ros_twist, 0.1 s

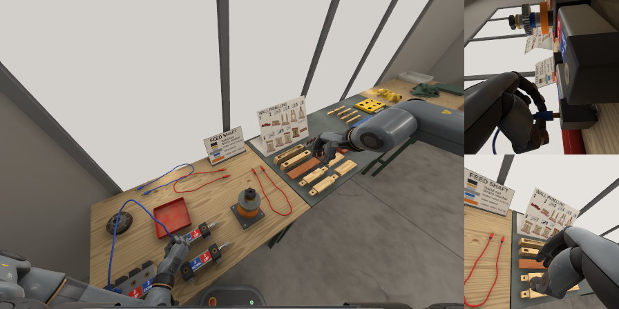R 503 -308 351, 0 0 -100, 100 0 0, 27, tips 17 25 124, 25 68 124, 6 69 125, -15 69 121. L 319 223 76, 74 48 -48, -65 69 -31, 2, tips 14 -30 108, 24 -52 111, 6 -45 63, -14 -43 56. Base. Camera 131 0 748, 70 0 -71, 0 -100 0

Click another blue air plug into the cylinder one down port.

right_twist: {linear: {x: 0.000, y: 0.000, z: 0.000}, angular: {x: 0.00, y: 0.00, z: 0.00}}
right_gripper: {position: 0.027}
right_thumb: {thumb_x: 0.000, thumb_y: 0.000, thumb_z: 0.000}
right_index: {index_x: 0.000, index_y: 0.000, index_z: 0.000}
right_middle: {middle_x: 0.000, middle_y: 0.000, middle_z: 0.000}
right_ring: {ring_x: 0.000, ring_y: 0.000, ring_z: 0.000}
left_twist: {linear: {x: -0.017, y: -0.007, z: 0.005}, angular: {x: 0.00, y: 0.00, z: 0.00}}
left_gripper: {position: 0.000}
left_thumb: {thumb_x: 0.000, thumb_y: 0.000, thumb_z: 0.000}
left_index: {index_x: 0.000, index_y: 0.000, index_z: 0.000}
left_middle: {middle_x: 0.000, middle_y: 0.000, middle_z: 0.000}
left_ring: {ring_x: 0.000, ring_y: 0.000, ring_z: 0.000}
cmd_vel: {linear: {x: 0.000, y: 0.000}, angular: {z: 0.00}}
